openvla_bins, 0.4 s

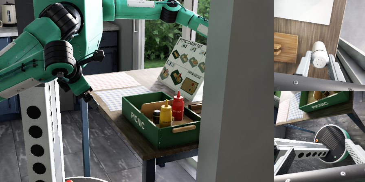R -158 -1 1018, 17 38 91, 55 73 -41, 110. L 470 -33 1706, -4 92 40, 94 -11 33, 35. Base. Camera 630, 1 -94 -33

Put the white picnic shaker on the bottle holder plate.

128 128 128 128 128 128 255 115 121 95 127 180 147 0 128 128 128
